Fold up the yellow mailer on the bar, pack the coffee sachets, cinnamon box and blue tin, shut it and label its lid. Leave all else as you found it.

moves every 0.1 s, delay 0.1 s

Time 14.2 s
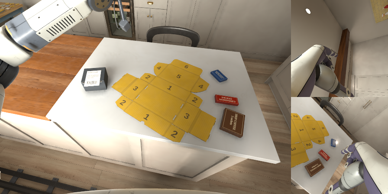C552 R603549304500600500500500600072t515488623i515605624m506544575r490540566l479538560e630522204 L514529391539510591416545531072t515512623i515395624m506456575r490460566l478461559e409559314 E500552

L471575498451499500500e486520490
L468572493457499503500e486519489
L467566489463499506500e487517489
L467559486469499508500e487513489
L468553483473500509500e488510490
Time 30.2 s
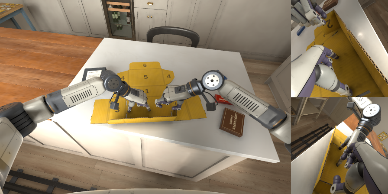C552 R526633339478598501403478503027t515518606i516576607m506544574r490540566l478539560e618600285 L495649346499600501400500494059t515503626i514402626m506456567r490458560l478460554e405596301 E500552

R502496481 Lt500502500i501498500m500500502r500501502
R504496470t500499500 Lm500500502
R504499469 Lt500502500m500500502r500500502l500500501
R503503470t502499500e516494481 Lt501500500i501500500l500500501
R502502473 Lt501496501i501504501m500500499r500500499l500499500
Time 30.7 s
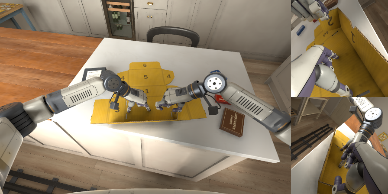C552 R527632332478598501402478503027t513518606i516576607m506544574r490540566l478539560e622599281 L495649346499600501400499494060t515504625i514402626m506456571r490459563l479461557e405596301 E500552

R502497475t502499500 Lt500493501i501506501m500500497r500500497l500499498
R512490486t502500500 Lt500495501i501505501
R529485503 Lt500497501i501503501m500500497r500500497l500499498
R540487522 Lt500499500i501502501r499499498l500499498
R540495535 Lt501500500i501501500l500500499
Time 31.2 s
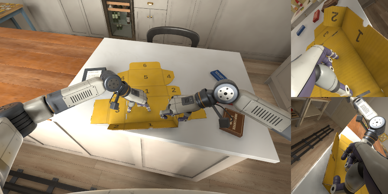C552 R532628322478598501403478503027t516517606i516576607m506544574r490540566l478539560e629594273 L495649345499600501400499494059t515503625i514402626m506456568r491459560l478460555e405596301 E500552

R535504543 Lt501498500i501502500m500500501r500499501l501501500
R531510547 Lt501496501i501503501m500499500r500499500
R526513549 Lm500500499l501500499
R521515550 Lt500497501i501501501
R513517551
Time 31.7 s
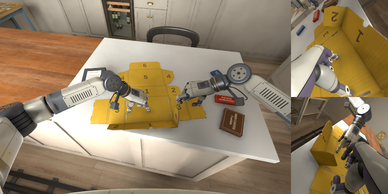C552 R549629342477597500403477503027t516517606i516576607m506544574r490540566l478539560e627593277 L495649345499600501400499495060t515504625i514403626m506456567r490458559l479460554e405596301 E500552

R504521552e472507534 Lt500495501i501504501r500500499
R497523552 Lt500492501i501507501m500499499r500500498l500499499
R494524553 Lt500491501i501508501m500499498r500499498
R493526552 Lm500499498r500499498l500499498
R492529549 Lt501493501i501505501m500500498
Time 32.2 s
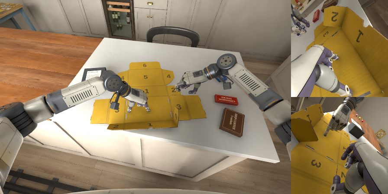C552 R551639367477597500403477502027t516517606i516576607m506544574r490540566l478539560e611597294 L496649345499600501400499494058t515503625i514405627m506455565r490458558l478459552e405596301 E500552

R493525537 Lt501496501i501502501
R496514520 Lt501499500i501500500
R499505507 Lt500501500i500498500m500500502r500501501l500501501
Lm500500503r500501502l500501502
Lt500503500i500498500m500501503r500501503l501501503
